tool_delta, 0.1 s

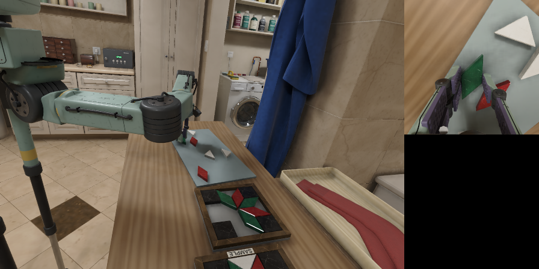R -52 381 828, 0 100 0, 57 0 82, 33. Base. Camera 422, 4 40 91, 99 -10 0

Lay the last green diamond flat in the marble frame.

R489492481500500508492
